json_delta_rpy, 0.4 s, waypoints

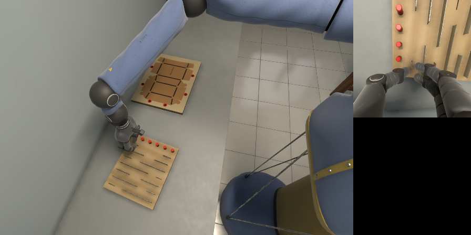R 809 -50 60, 1 0 -100, 16 99 0, 11, tips 0 -17 176, 15 16 178, -15 16 178. Base. Camera 495 257 904, 14 -48 -86, -97 -22 -4

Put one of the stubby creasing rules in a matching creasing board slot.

{"arm": {"position": {"x": 2.4, "y": -1.2, "z": -24.8}, "thumb": {"thumb_x": 0.0, "thumb_y": 0.4, "thumb_z": 0.0}, "index": {"index_x": 0.0, "index_y": -0.4, "index_z": -0.1}, "middle": {"middle_x": 0.0, "middle_y": -0.7, "middle_z": 0.0}}}
